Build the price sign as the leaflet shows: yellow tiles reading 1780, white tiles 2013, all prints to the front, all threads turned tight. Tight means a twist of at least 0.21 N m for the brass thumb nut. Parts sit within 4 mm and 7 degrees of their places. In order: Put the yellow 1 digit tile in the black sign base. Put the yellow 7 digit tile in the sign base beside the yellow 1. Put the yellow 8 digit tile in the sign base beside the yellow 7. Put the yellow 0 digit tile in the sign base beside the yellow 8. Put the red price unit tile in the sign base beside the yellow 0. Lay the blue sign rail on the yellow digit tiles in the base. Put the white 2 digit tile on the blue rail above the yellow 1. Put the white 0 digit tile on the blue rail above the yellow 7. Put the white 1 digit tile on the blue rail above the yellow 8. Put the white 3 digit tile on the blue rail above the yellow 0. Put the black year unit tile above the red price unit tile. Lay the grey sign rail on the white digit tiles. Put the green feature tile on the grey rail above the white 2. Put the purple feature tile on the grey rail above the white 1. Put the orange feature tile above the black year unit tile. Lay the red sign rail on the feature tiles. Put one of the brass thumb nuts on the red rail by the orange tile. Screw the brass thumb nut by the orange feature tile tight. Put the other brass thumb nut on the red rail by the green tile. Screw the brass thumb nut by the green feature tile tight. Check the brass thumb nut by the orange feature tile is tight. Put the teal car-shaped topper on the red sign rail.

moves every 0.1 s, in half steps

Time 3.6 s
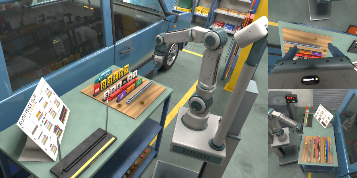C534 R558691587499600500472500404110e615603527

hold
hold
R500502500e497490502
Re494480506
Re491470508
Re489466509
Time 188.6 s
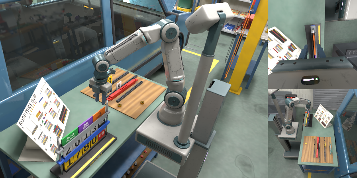C534 R476688494500600501584501446032e551594517

R520466601
R523490611
R523508611
R524522608
R524530608
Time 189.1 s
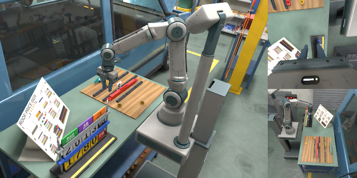C534 R482688522500600501584500446032e561592519

R524534608500502500500
R526536607
R525538605
R525540605
R524542604
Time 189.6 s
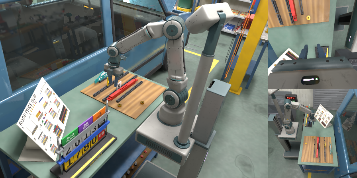C534 R489698549500600500584500446032e560593525

R524542604
R524540604
R525540605
R525540605
R524540604
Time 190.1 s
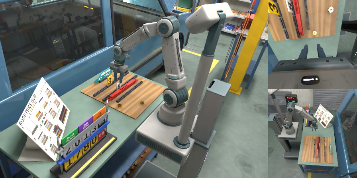C534 R496709577500600500584500446032e555596537

R524542604501502502500
R524542604
R526542603
R524542604
R524546604
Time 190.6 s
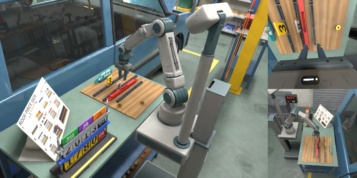C534 R502720603499600500584501445032e551604555

R523548602
R523552597
R522556591
R520564580
R516562560
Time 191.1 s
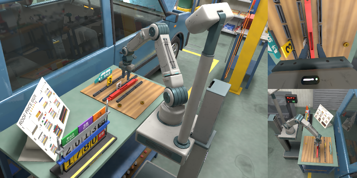C534 R508735627500600500584501445032e549617573

R508554535
R502534515
R500516504
hold
hold
hold
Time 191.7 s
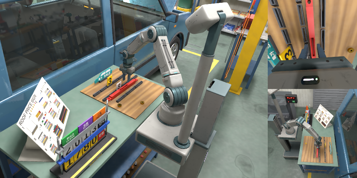C534 R509741630499600501584501445032e548623579

hold
R500518500500502500500
R499540498
R499556498
R500560500
